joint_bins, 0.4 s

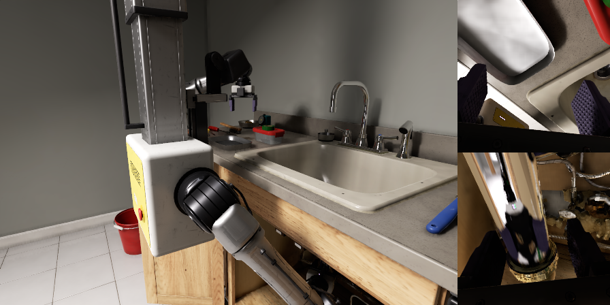R joints 35 31 -81 74 -93 -37 -34, 581 -121 467, 88 48 0, 48 -88 0, 68. L joints 144 48 -112 92 -54 108 -94, 449 303 1080, 0 -1 -100, 68 -73 0, 94. Torso joints 143. Base. Camera -187 -741 1187, 46 85 -25, 88 -47 -1

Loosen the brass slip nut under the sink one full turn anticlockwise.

98 96 174 130 196 72 27 185 128 128 128 127 128 128 128 255 128 128 128 128
